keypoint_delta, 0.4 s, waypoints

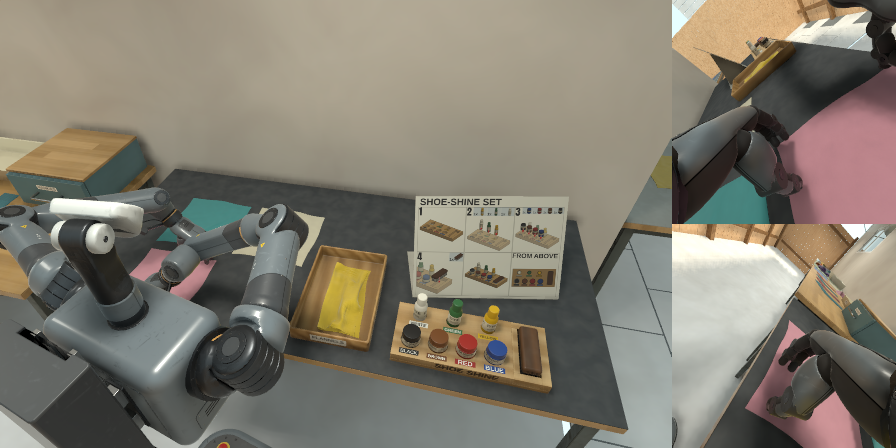R -537 962 762, -3 100 2, -96 -3 28, 51, tips 17 13 124, 27 80 125, 6 81 125, -13 40 67. L -480 963 958, 2 100 -2, -96 2 29, 55, tips 17 -11 124, 27 -82 124, 6 -83 125, -13 -40 67. Base. Camera 994, -2 66 75, 100 3 0

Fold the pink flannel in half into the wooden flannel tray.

R502508498501500503499500497t500500500i500500500m500500500r500500500 L500510499496500503504500501t500500500i500499500m500498500r500500500 B500500500
